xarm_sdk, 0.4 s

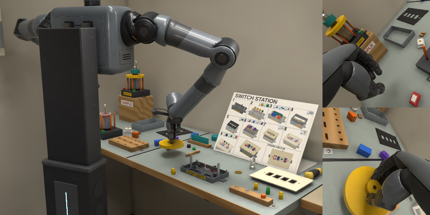R 338 -201 76, 0 0 -100, 93 38 0, 27, tips 17 24 123, 25 68 125, 6 67 125, -13 40 60. L 578 403 218, 0 -1 -100, -74 67 -1, 17, tips 16 -30 123, 25 -64 125, 6 -63 124, -13 -40 66. Base. Camera -1151 -834 581, 89 41 -21, 42 -91 -1
right.set_servo_cartesian([337.9, -200.9, 75.6, 179.9, 0.0, 112.3])
right.set_gripper_position(241)
right.move_thumb(16.9, 24.1, 123.4)
right.move_index(25.4, 68.1, 124.7)
right.move_middle(5.6, 67.5, 124.6)
right.move_ring(-13.3, 40.3, 59.9)
left.set_servo_cartesian([578.1, 403.3, 218.2, -179.7, -0.4, -132.0])
left.set_gripper_position(147)
left.move_thumb(16.3, -30.4, 123.3)
left.move_index(25.0, -63.6, 124.6)
left.move_middle(5.6, -63.4, 124.3)
left.move_ring(-13.1, -40.2, 66.4)
base.move(0.0, 0.0, 0.0)

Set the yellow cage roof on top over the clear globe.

right.set_servo_cartesian([371.4, -132.1, 112.3, 180.0, 0.0, 114.6])
right.set_gripper_position(106)
right.move_thumb(17.9, 44.1, 118.4)
right.move_index(24.4, 58.1, 121.7)
right.move_middle(5.6, 57.5, 120.7)
right.move_ring(-13.3, 41.3, 57.9)
left.set_servo_cartesian([578.2, 403.4, 218.1, -179.7, -0.4, -132.0])
left.set_gripper_position(151)
left.move_thumb(16.4, -30.3, 123.4)
left.move_index(25.1, -63.6, 124.6)
left.move_middle(5.6, -63.9, 125.1)
left.move_ring(-13.3, -40.1, 66.2)
